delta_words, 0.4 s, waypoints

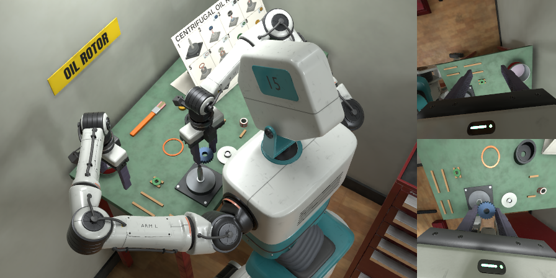R -60 1281 829, 1 100 0, 76 -1 65, 52. L -325 1269 749, 0 100 0, -80 1 61, 86. Base. Camera 2276, -3 82 57, 100 4 0

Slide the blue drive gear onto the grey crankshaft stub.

R left 17 down 6 near 24 tipaway 0 close 10 L down 1 B500500500
